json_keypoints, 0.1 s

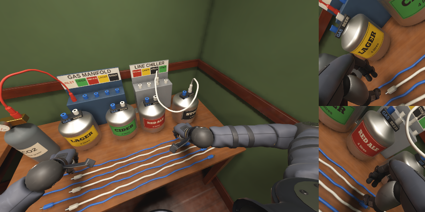R 429 -215 138, 9 -11 -99, 98 16 7, 23, tips 15 28 124, 24 66 125, 6 66 125, -10 40 66, -21 39 60. L 427 282 140, 1 23 -97, -100 -8 -3, 23, tips 15 -28 124, 24 -66 125, 6 -66 126, -10 -40 66, -22 -39 60. Base. Camera 130 -22 683, 71 -20 -68, -27 -96 0
{"right": {"points": [418.9, -202.0, 257.0, 408.2, -218.6, 136.7, 450.5, -211.7, 139.7], "thumb": [14.7, 27.7, 124.2], "index": [23.7, 65.7, 125.4], "middle": [6.2, 65.7, 125.0], "ring": [-9.7, 40.3, 66.1], "little": [-21.3, 39.0, 59.8]}, "left": {"points": [425.3, 254.3, 256.4, 405.4, 280.5, 139.0, 448.3, 284.1, 140.5], "thumb": [15.1, -27.8, 124.0], "index": [23.7, -66.2, 125.2], "middle": [6.0, -65.5, 125.5], "ring": [-10.1, -40.3, 66.2], "little": [-21.5, -38.7, 59.7]}, "base": [0.0, 0.0, 0.000]}

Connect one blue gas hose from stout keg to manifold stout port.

{"right": {"points": [425.0, -244.6, 243.1, 414.4, -258.8, 122.5, 456.9, -253.4, 125.7], "thumb": [14.8, 27.4, 124.0], "index": [23.5, 66.4, 125.4], "middle": [6.2, 65.6, 125.0], "ring": [-9.7, 40.5, 66.2], "little": [-20.7, 38.9, 59.8]}, "left": {"points": [430.5, 291.5, 242.3, 409.3, 318.0, 125.2, 452.7, 321.2, 126.1], "thumb": [15.0, -27.2, 124.0], "index": [23.8, -66.8, 125.0], "middle": [6.0, -65.5, 125.6], "ring": [-10.1, -40.4, 66.1], "little": [-21.0, -39.2, 59.4]}}
